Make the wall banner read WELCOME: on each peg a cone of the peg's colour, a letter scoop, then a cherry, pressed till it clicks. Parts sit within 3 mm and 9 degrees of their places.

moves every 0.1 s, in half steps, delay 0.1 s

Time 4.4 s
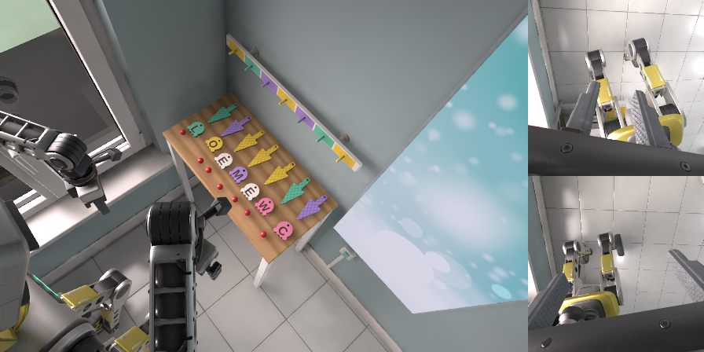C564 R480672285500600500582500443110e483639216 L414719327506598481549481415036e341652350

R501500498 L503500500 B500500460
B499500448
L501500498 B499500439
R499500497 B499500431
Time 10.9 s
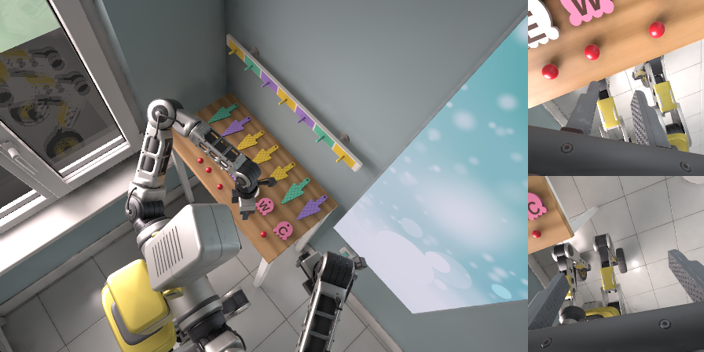C564 R552726280500600500555500416110e528693215 L507773343498598481513481403036e448706393

hold
hold
E504500
E524498
E555494
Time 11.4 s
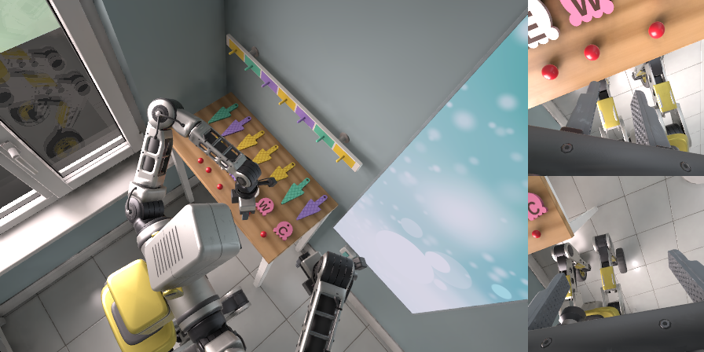C564 R552726280500600500555500416110e528693215 L507773343498598481513481403036e448706393

E586491
E605489
E605489
E585491
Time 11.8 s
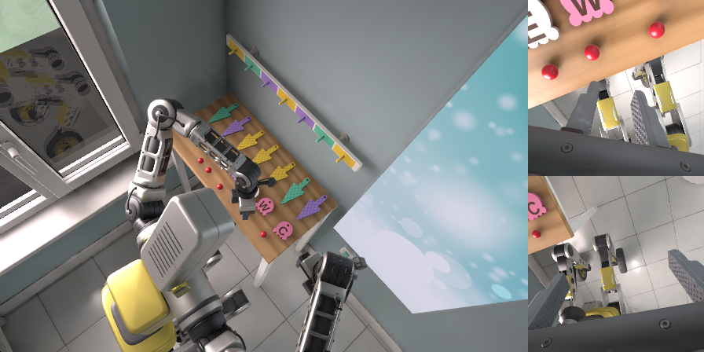C564 R552726280500600500555500416110e528693215 L507773343498598481513481403036e448706393

hold
hold
hold
hold
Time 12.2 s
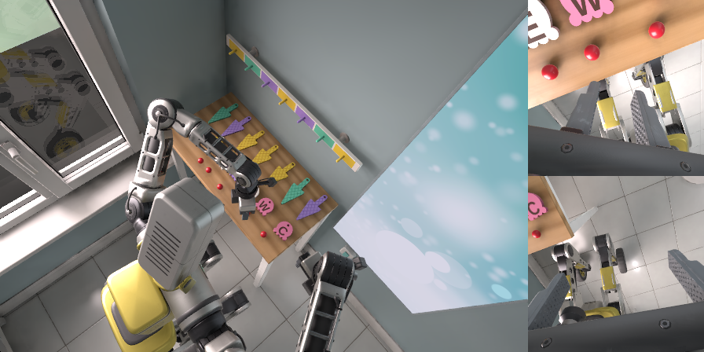C564 R552726280500600500555500416110e528693215 L507773343498598481513481403036e448706393

hold
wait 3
L505498504
L515496509502504496500e505510506
L528492516503506490500e508522514
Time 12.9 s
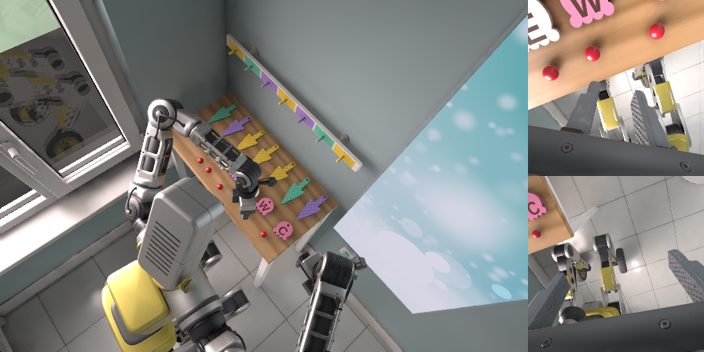C564 R552726280500600500555500416110e528693215 L508772344499598481513481403036e449706393

L541486527505506486500e513532520
L553482540505504484500e516542523
L563482552507502482500e517550525
L568480568508498481500e516560528
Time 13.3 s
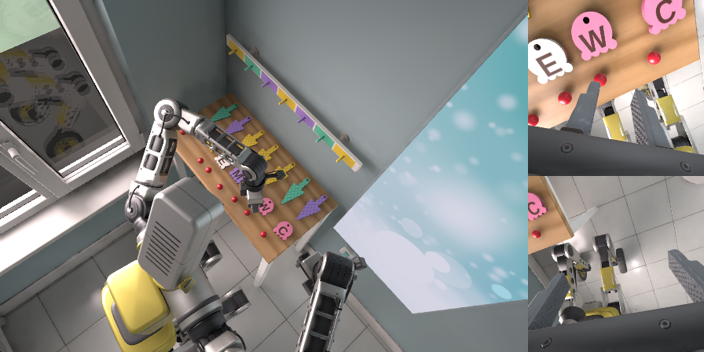C564 R552726280500600500555500416110e528693215 L517769351508598484507483402036e451712397

L567480587508494481500e515566529
L562484606509486483500e510574530
L551494625509478485500e504576528
L534506638508470491500e498578524
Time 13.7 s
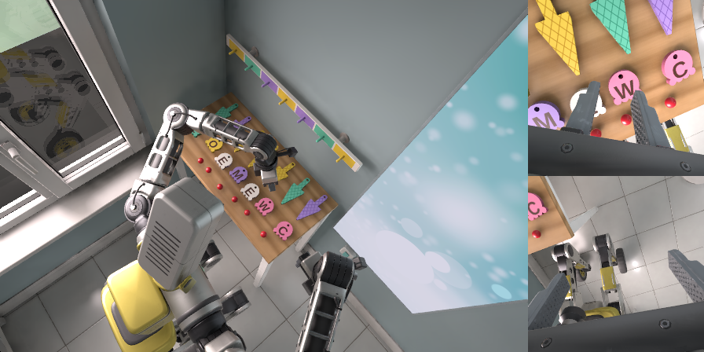C564 R552726280500600500555500416110e528693215 L531765371522597491512488401036e455726403

L513518650508466497500e493576521
L492532653507462502500e488576517
L472542646505460506500e483570513
L456550633504462512500e485562509
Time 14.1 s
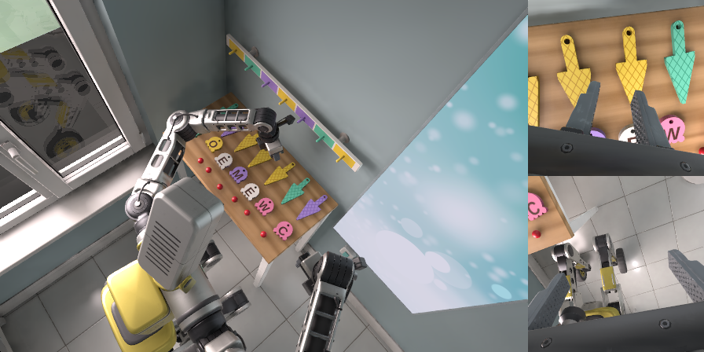C564 R552726280500600500555500416110e528693215 L533770403524597501537492407036e454743407

Re501500502 L446552616501466514500e482552506
L444548594501470514500e482546503
L447542572500474513500e482532503
L460532549500482510500e491524502
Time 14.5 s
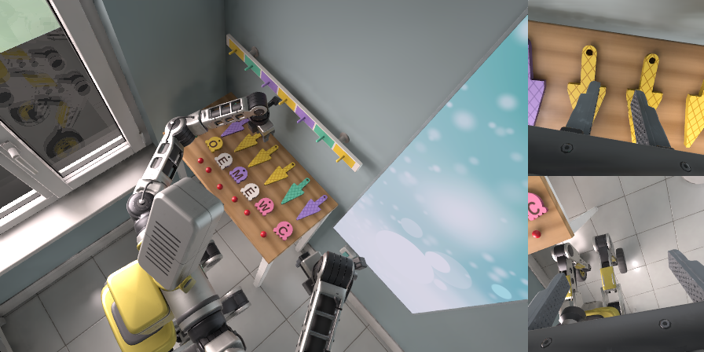C564 R552726280500600500555500416110e529693215 L521781426513599506559497419036e450754409

L474518528501490507500
hold
L498500501
hold
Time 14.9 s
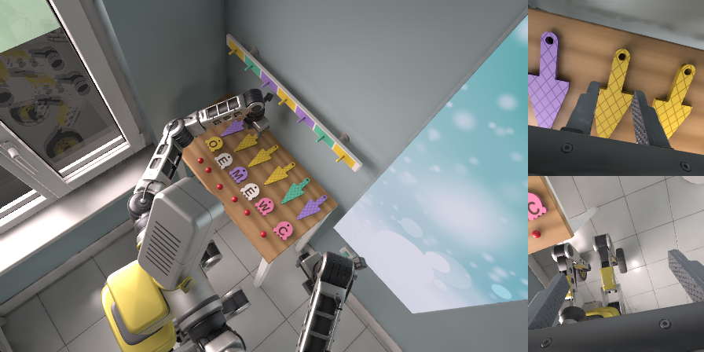C564 R552726280500600500555500416110e529693215 L516784431508599507564500423036e448758409

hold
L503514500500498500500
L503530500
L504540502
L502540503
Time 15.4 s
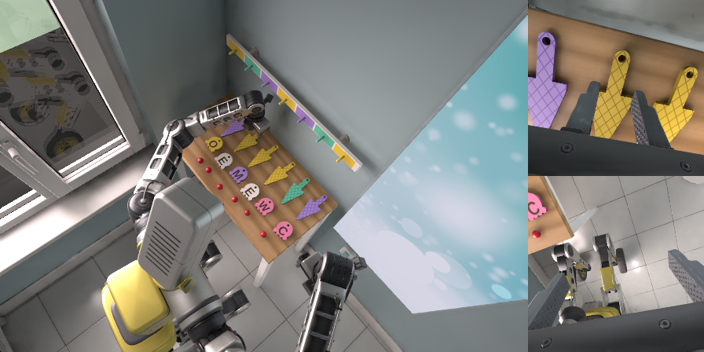C564 R552726280500600500555500416110e529693215 L517787431508599507565500424036e448759409

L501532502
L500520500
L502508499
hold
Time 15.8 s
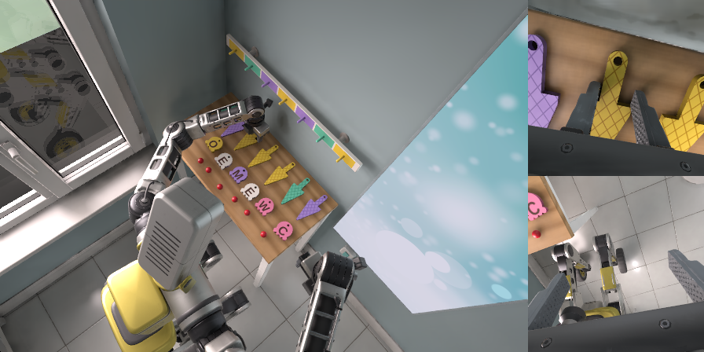C564 R552726280500600500555500416110e529693215 L517794431508599507565500424036e447762409

hold
hold
L499484498
L499468498
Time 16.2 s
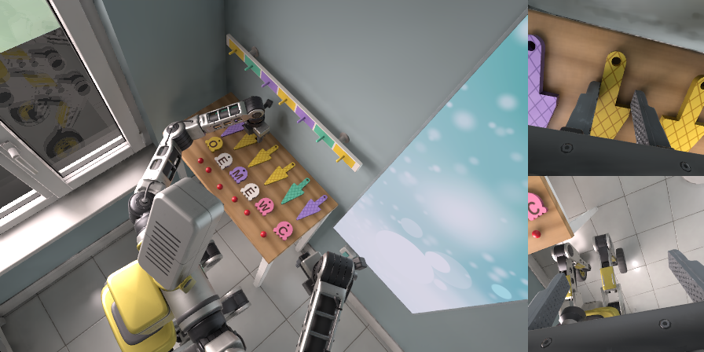C564 R552726280500600500555500416110e529693215 L517794431508599507565500424036e447762409

L497460500
L495464504
L493478508
L496490511
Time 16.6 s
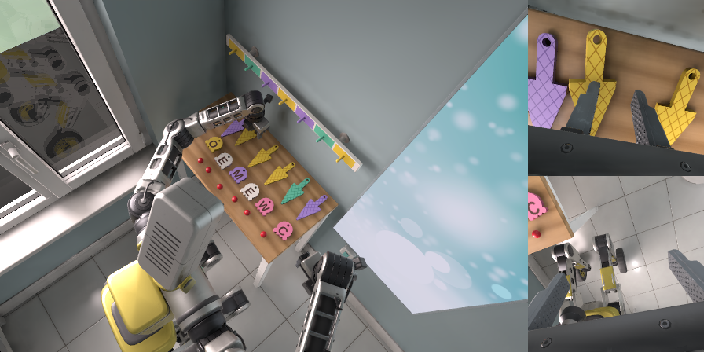C564 R552726280500600500555500416110e529693215 L516786432508599507565500424036e448759409

hold
L500500503
hold
hold
L496504518506496495500
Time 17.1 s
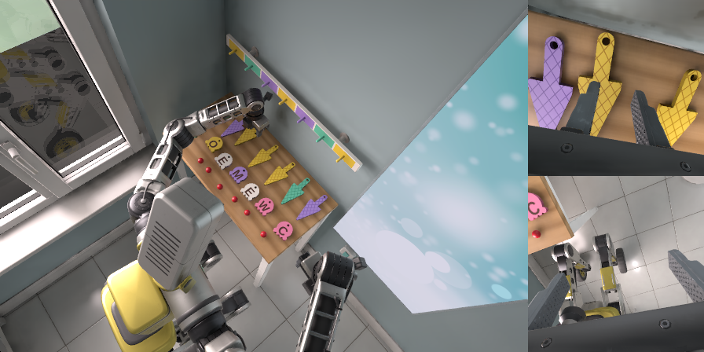C564 R552726280500600500555500416110e529693215 L516786433508599507565500424036e448758409

L493510533511492489500
L497526532510492490500
L503538523507494492500
L504536512
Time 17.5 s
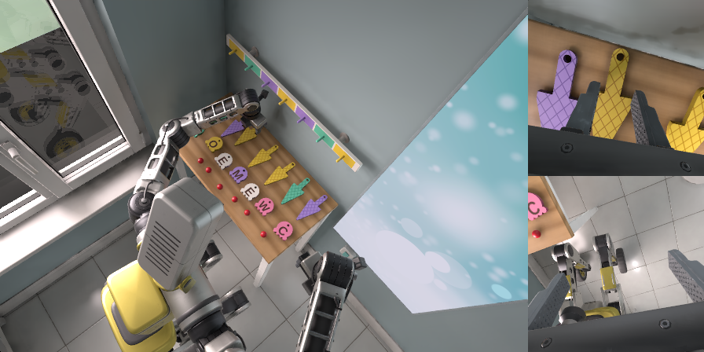C564 R552726280500600500555500416110e529693215 L516790438514598513568500427036e444760410

L502524506
hold
L502504499
hold
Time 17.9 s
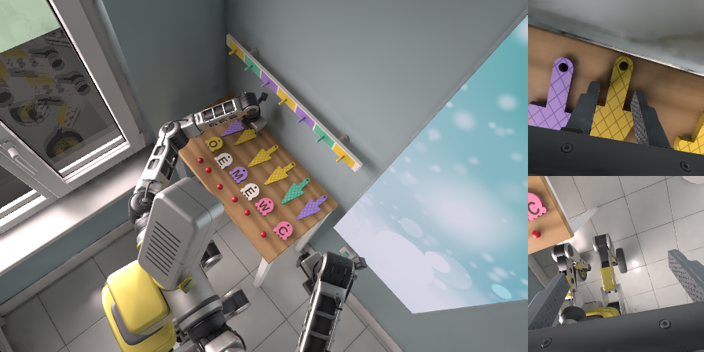C564 R552726280500600500555500416110e529693215 L516794440515598514569500428036e443763409

hold
L500500500500500500464
hold
hold
hold
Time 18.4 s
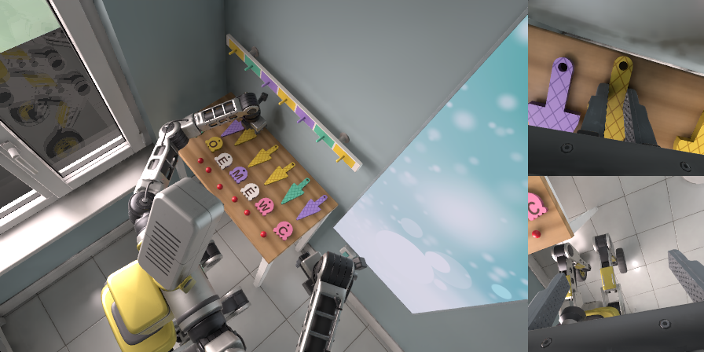C564 R552726280500600500555500416110e529693215 L516794440515598514569500428018e443763409

L499496498502500499500
L489478493504500495500
L479454489509500488500
L465430487520500477500
L454416490531502465500
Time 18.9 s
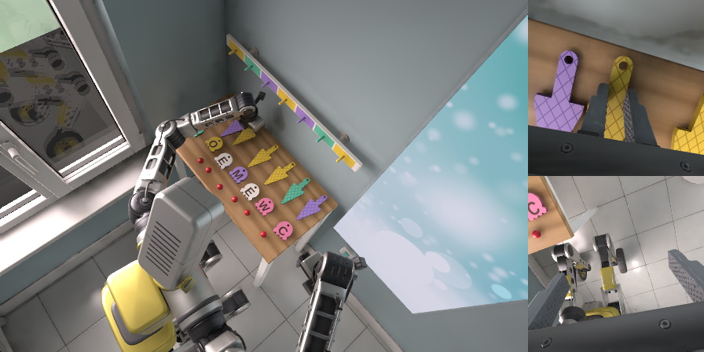C564 R552726280500600500555500416110e529693215 L514789438519597518569500428018e439762410

L446414499537502456500e368474493
L448420508538502455500
L449424516540502454500
L453424524540502454500
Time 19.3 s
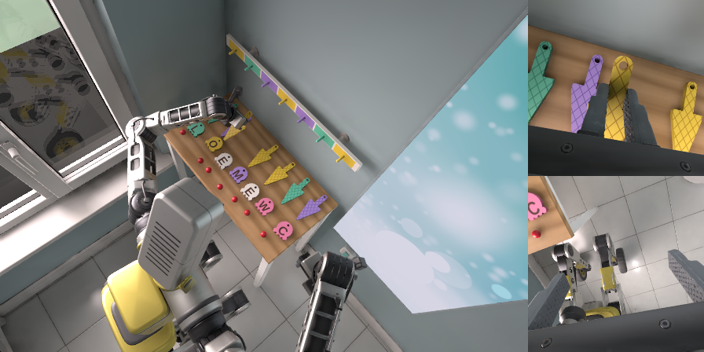C564 R552726280500600500555500416110e529693215 L503771438545579541568499427018e413757409

L454424528541504455500
L456422532543502454500
L457420533542502452500
L458416538540502454500
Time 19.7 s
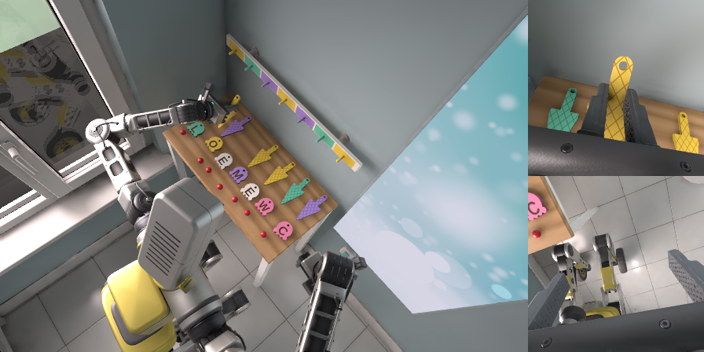C564 R552726280500600500555500416110e528693215 L493755444567544560567499426018e387746397

L462412542541502455500
L464408545541502455500
L478412547536502462500
L494422545528502468500
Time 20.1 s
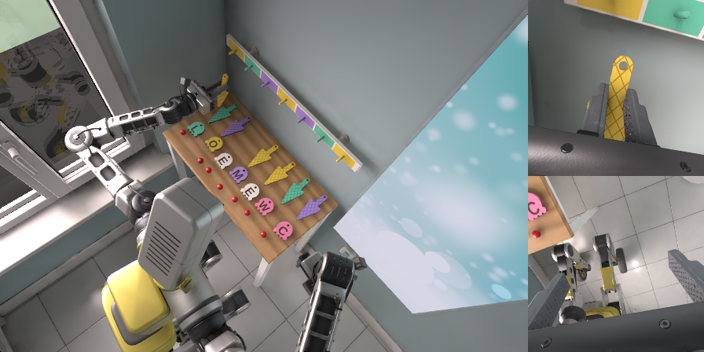C564 R552726280500600500555500416110e528693215 L485737452576500565565499424018e377745388

L510446535518500481500
L514470525508498491500
L510488513
L504496505
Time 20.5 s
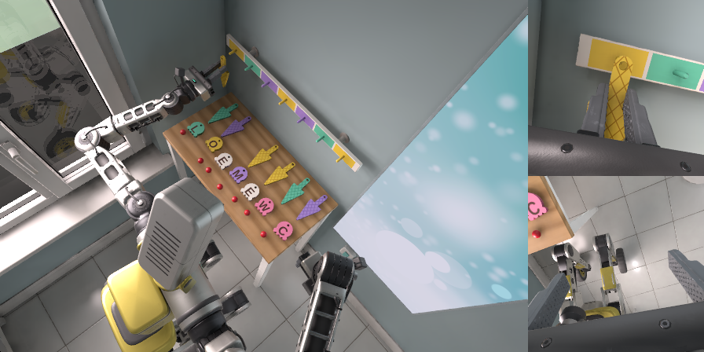C564 R552726280500600500555500416110e528693215 L485725460575480563565500424018e382751393

hold
hold
hold
L504502502
L508502507
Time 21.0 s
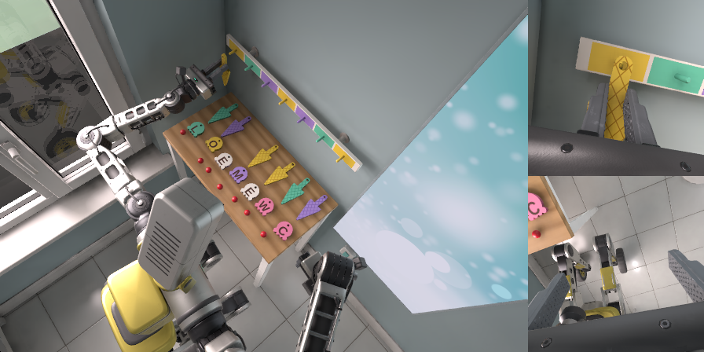C564 R552726280500600500555500416110e528693215 L486724461574479564565500424018e382751393

L509502508
L509500508
L507500509
L509500508
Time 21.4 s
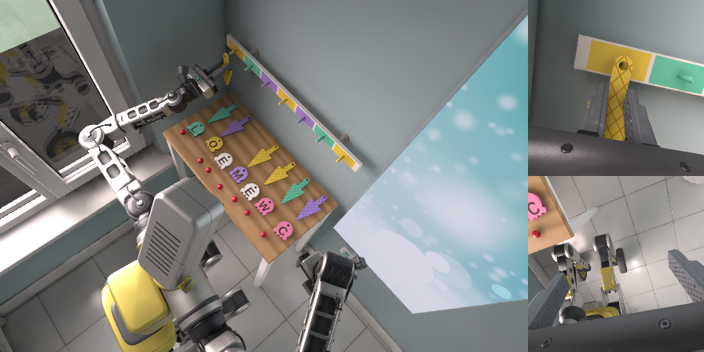C564 R552726280500600500555500416110e528693215 L488725462574479564565500424018e384751395

L509502505
L508500507
L507500509
L509500508
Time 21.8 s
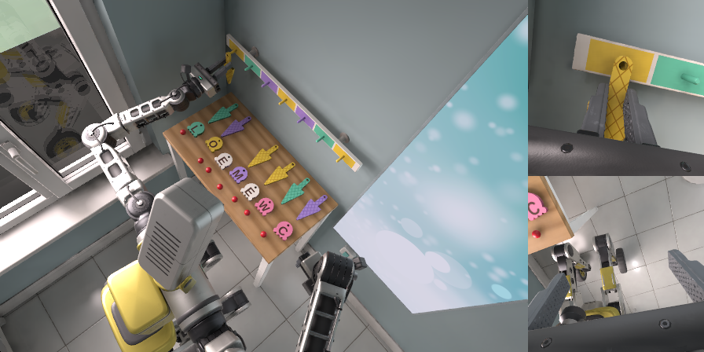C564 R552726280500600500555500416110e528693215 L489725464574479564565500424018e386751396

L511500507
L508500507
L508500507
L511500507
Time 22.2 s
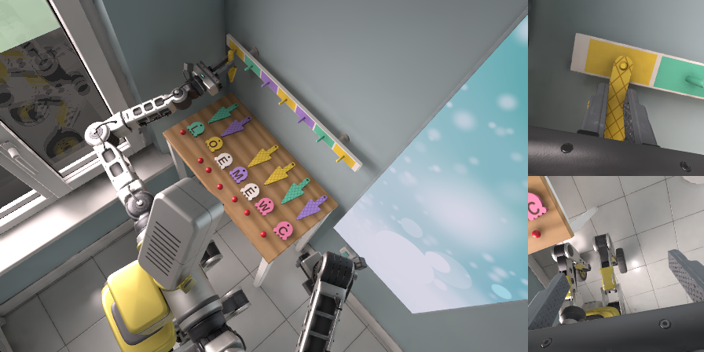C564 R552726280500600500555500416110e528693215 L491725466574479564565500424018e388751398

L511500507
L509500508
L508500507
L508500507
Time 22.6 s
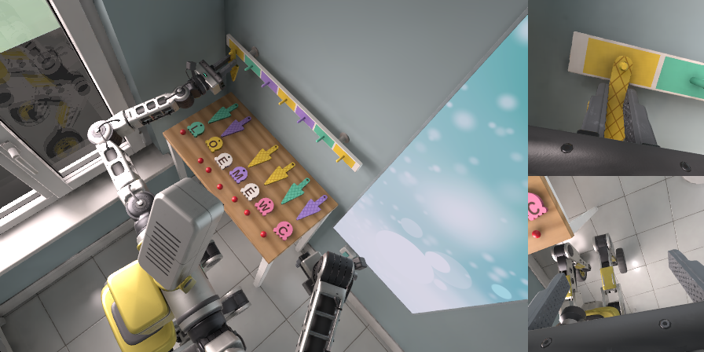C564 R552726280500600500555500416110e528693215 L493725467574479564565500424018e390751399

L508500507
hold
hold
hold
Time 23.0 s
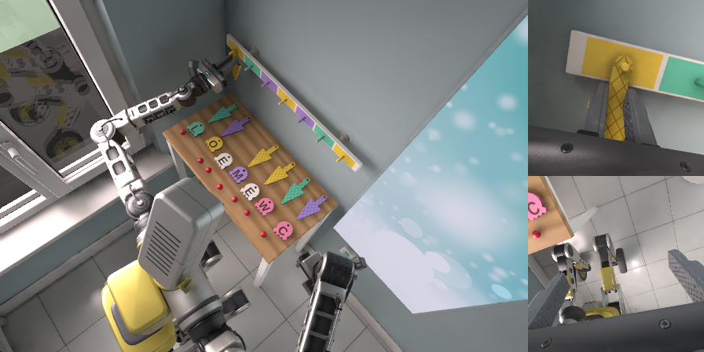C564 R552726280500600500555500416110e528693215 L495725469574479564565500424018e392751400

hold
L500500500501502502518
hold
L500500500500500500500
hold
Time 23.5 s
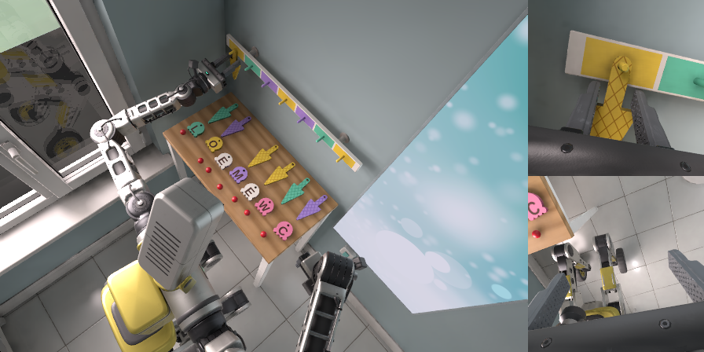C564 R552726280500600500555500416110e528693215 L495725468575479563564501424036e392751400

L496500498
L479502483497500502500
L460508468495500506500
L452518461488498514500
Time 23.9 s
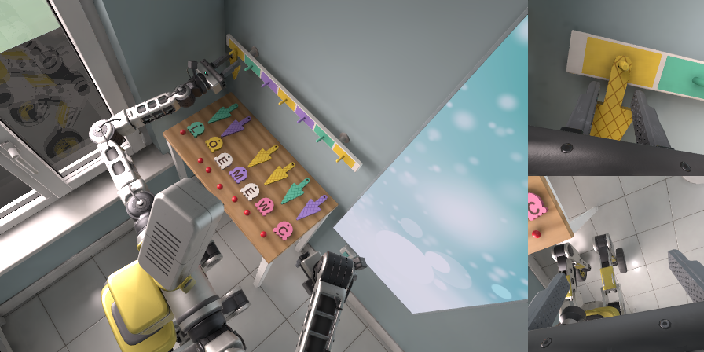C564 R552726280500600500555500416110e528693215 L493725467575480563565500424036e390751399

L452526461482500522500
L454532460478500524500
L455548459473500531500
L457570460467500539500
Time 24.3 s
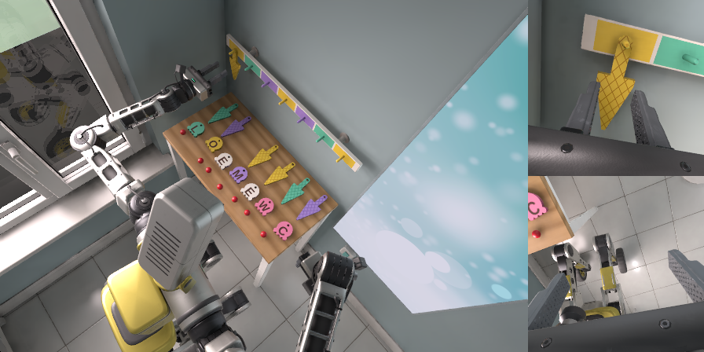C564 R552726280500600500555500416110e528693215 L482730459576498565565500424036e379745389

L467584467463502544500e487416457
L480592478462502542500
L493598491460500543500
L503596500462500545500
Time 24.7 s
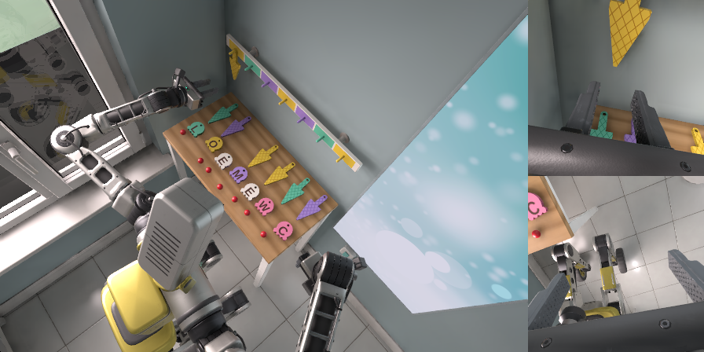C564 R552726280500600500555500416110e528693215 L475747452571537561565501424036e375730381

L515592509462502545500
L522584516463500541500
L519566515470500533500
L514546515481500525500
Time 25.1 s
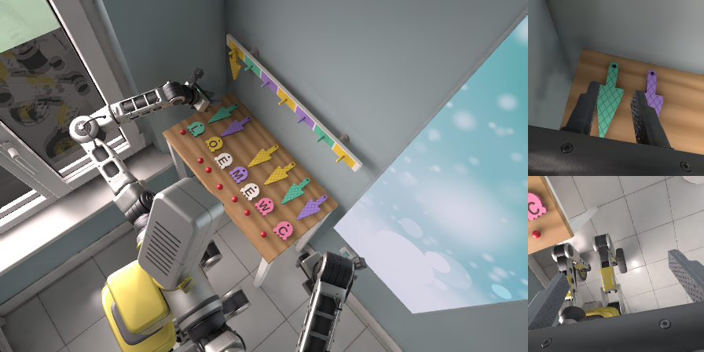C564 R552726280500600500555500416110e528693215 L478766453553572545564500423036e386736394

L509534515486498518500e579630550
L511532514485496517500e581606533
L517528512485498517500e586568527
L525540519482500522500e596548522
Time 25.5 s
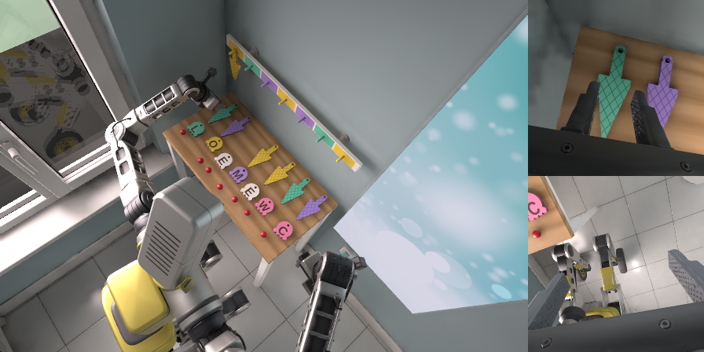C564 R552726280500600500555500416110e529693215 L481775456541585534565500424036e402761405

L532550525480500526500
L530540522484500522500
L519524515491500515500
L509512508
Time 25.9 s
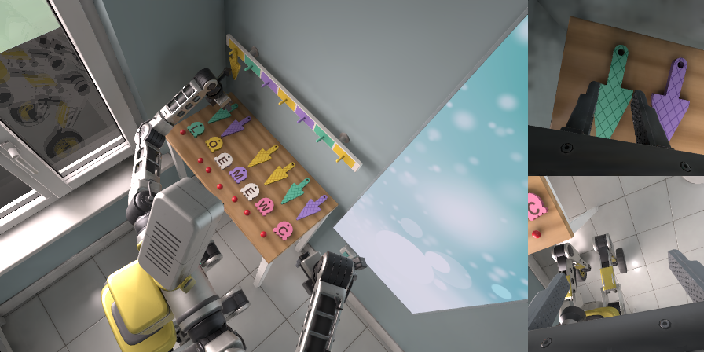C564 R552726280500600500555500416110e529693215 L487784461526594522565500424036e423767409

hold
L500500503
hold
hold
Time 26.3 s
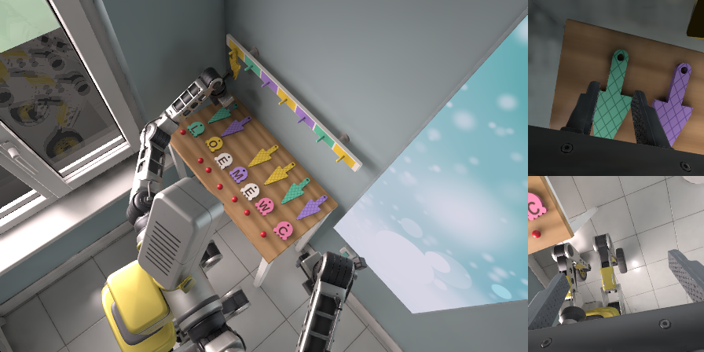C564 R552726280500600500555500416110e529693215 L488786462524595520565500424036e426767409

L501510502
L504524505
L508532507
L508532507
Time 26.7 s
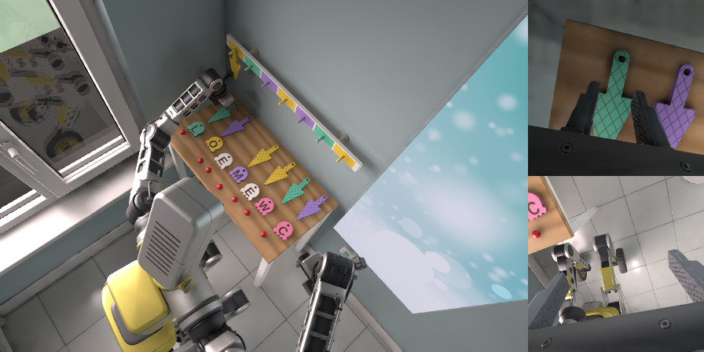C564 R552726280500600500555500416110e529693215 L488788462524595520565500424036e426768409

L506526505
L505516504
L504508502
hold
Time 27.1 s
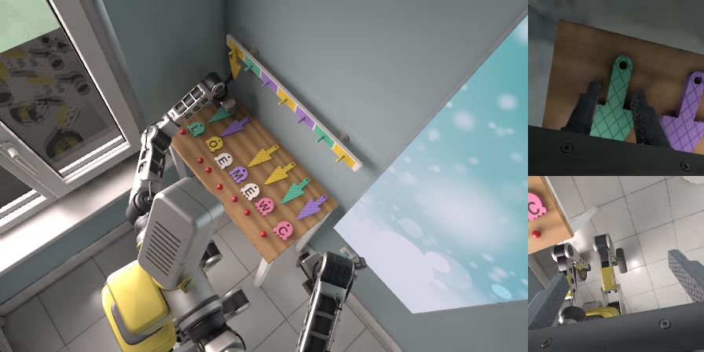C564 R552726280500600500555500416110e529693215 L489793464524595521565500424036e427770409

hold
L500500500498500501464
hold
hold
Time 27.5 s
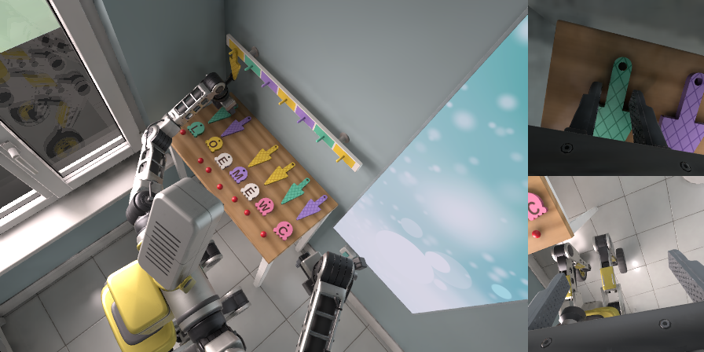C564 R552726280500600500555500416110e529693215 L490794464524595520565500424018e427770409

hold
L499498498502500499500
L494478495504500495500
L489454489509500488500
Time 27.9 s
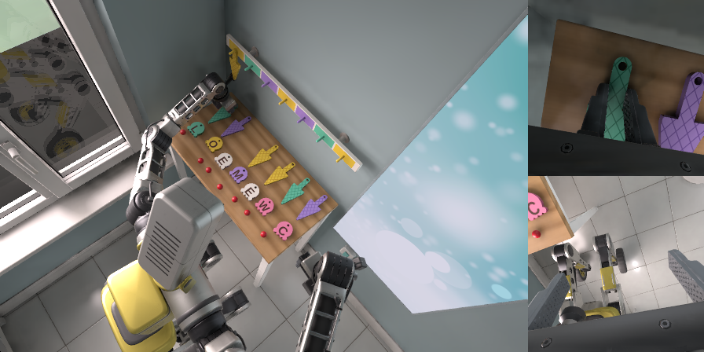C564 R552726280500600500555500416110e529693215 L489793463524595521565500424018e427770409

L482434481520498477500
L482422473531498465500
L489428473530500464500e386454477
L497444477525502470500e396420474
